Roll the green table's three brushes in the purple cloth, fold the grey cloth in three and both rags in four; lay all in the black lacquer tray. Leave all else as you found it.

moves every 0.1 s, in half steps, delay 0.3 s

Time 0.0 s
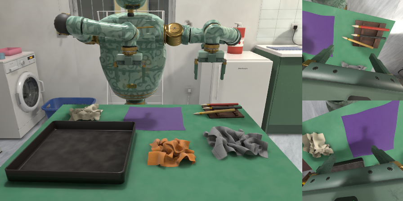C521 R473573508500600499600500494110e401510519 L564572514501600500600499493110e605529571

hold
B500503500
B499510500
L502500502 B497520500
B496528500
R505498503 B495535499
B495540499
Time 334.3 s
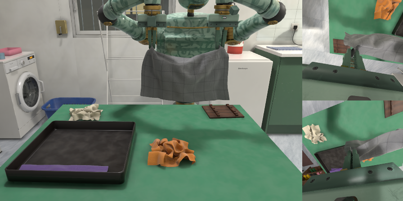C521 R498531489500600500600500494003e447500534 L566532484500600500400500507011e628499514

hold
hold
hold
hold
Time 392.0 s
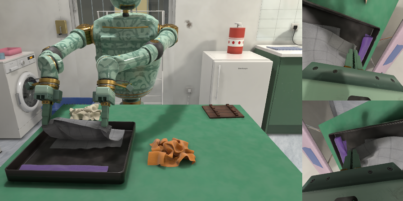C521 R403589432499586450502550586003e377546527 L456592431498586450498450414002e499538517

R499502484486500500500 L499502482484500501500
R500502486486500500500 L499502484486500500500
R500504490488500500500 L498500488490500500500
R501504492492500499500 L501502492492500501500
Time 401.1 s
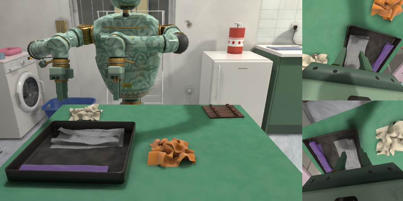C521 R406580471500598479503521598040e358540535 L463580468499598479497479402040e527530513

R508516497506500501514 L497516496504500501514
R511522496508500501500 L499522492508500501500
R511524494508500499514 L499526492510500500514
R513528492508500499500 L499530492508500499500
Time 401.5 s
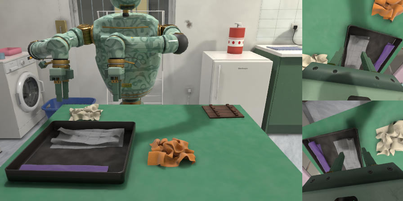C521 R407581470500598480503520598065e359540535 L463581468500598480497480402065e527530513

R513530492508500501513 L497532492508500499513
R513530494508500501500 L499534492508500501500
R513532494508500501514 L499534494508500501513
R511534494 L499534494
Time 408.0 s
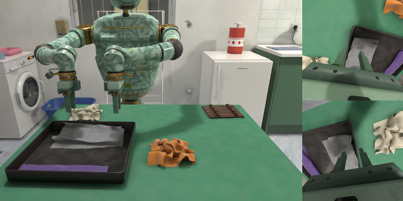C521 R413592471500600493503507600039e368544530 L462593468500600493497493400040e521537513

R493510483496500501482
R494514477494500499500
R491514473492500499491
R491516473492500501500
R492518475492500501494
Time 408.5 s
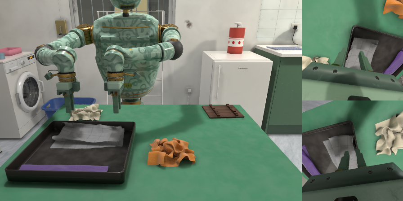C521 R413593469500600491503509600021e368545530 L462593468500600493497493400040e521537513

R495520481
R495522485496500499500
R497526492
R500530498
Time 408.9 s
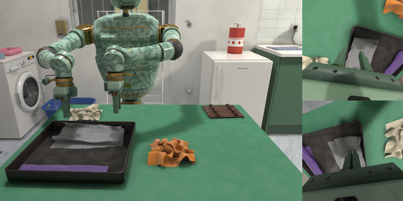C521 R411597463499599486503514599003e370547530 L462593468500600493497493400040e521537513

R502532500
R500536500
R500532500
R500526500
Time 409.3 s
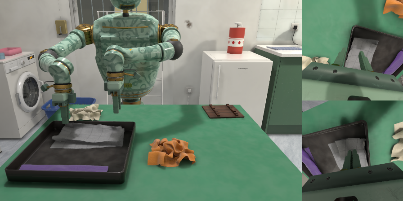C521 R410603460500599485503515599003e372551530 L462593468500600493497493400040e521537513

R500520502
R500514500
R500510500
R500510500
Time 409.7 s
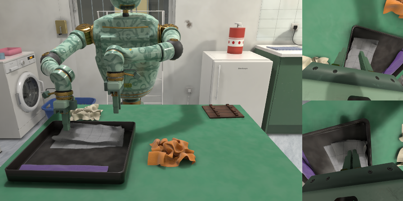C521 R410610460500599485503515599003e373554531 L462593468500600493497493400040e521537513

R500506500
R500504500
R501502496
R501500494
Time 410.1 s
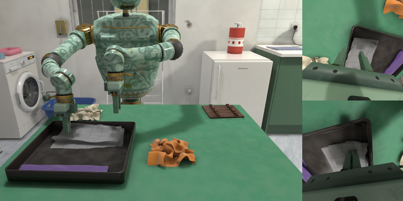C521 R410613460500599485503515599003e374555531 L462593468500600493497493400040e521537513

R498500490498500500500
R498500488
R500500486
R501500482
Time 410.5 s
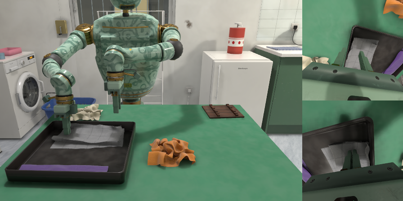C521 R410614459500599485503515599003e375555531 L462593468500600493497493400040e521537513

R501500482498500500500
R499500482
R499500484
R499500484498500500500
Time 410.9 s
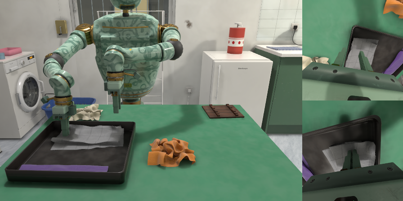C521 R410614456500599484503516599003e378555529 L462593468500600493497493400040e521537513

R500500488
R499500492
R499500496
R500500498
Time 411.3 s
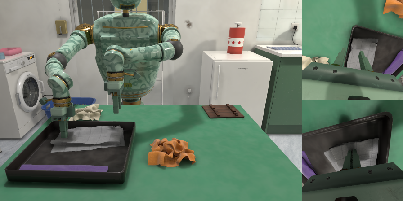C521 R410614452500599483503517599003e383553528 L462593468500600493497493400040e521537513

hold
hold
R500490500498500500500
R502480498
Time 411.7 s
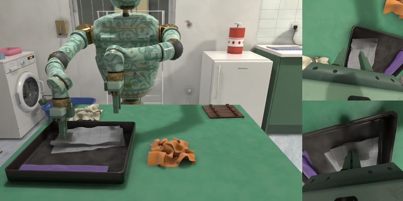C521 R409614451499599483503517599003e384553527 L462593468500600493497493400040e521537513

R502474498498498498500
R502474498496498499511
R501474496496498501500
R501474492494498501517
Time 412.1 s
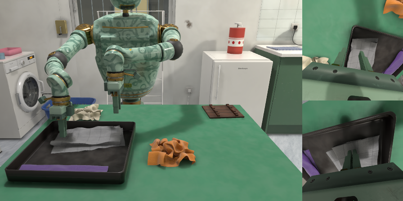C521 R410611450499598482503518598003e383552527 L462593468500600493497493400040e521537513

R502476486492496499500
R501476482492496499511
R501476482492496499500
R501478484492496499510
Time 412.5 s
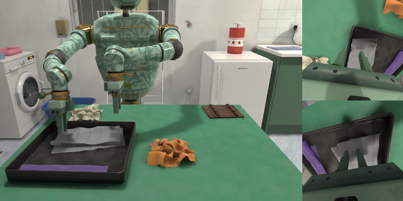C521 R410606449500598478501522598024e381551527 L462593468500600493497493400040e521537513

R500482486494496501500
R500486490496498501500
R501492494
R500496498498500500500
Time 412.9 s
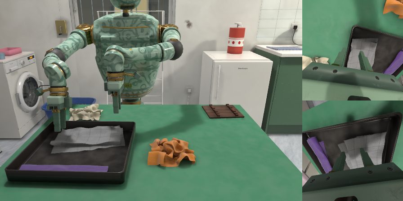C521 R410601444501596472498528596045e381549527 L462593468500600493497493400040e521537513

hold
R500500502
hold
hold
